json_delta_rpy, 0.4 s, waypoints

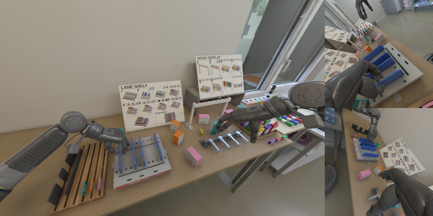R 296 -396 211, 0 0 -100, 71 71 0, 96, tips 15 -12 123, 21 106 124, 4 106 125, -13 107 122, -28 104 102. L 448 57 89, -1 -3 -100, 2 100 -3, 16, tips 15 -31 124, 24 -63 125, 6 -62 125, -10 -41 62, -21 -39 58. Base. Head -18 31. Camera 107 -30 529, 79 -27 -56, -31 -95 2

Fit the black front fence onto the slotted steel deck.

{"right": {"position": {"x": -0.4, "y": 0.1, "z": 0.2}, "rotation": {"roll": -0.1, "pitch": 0.1, "yaw": -0.1}}, "left": {"position": {"x": -12.4, "y": 57.6, "z": 48.6}, "rotation": {"roll": 0.1, "pitch": 0.0, "yaw": 0.0}, "grip": 0.15, "thumb": {"thumb_x": 0.0, "thumb_y": -0.6, "thumb_z": 0.0}, "index": {"index_x": 0.0, "index_y": 0.3, "index_z": 0.0}, "ring": {"ring_x": 0.0, "ring_y": 0.1, "ring_z": 3.7}, "little": {"little_x": 0.1, "little_y": 0.0, "little_z": 1.6}}, "base": {"forward": 0.5, "left": -0.2, "turn_left": 0.0}}
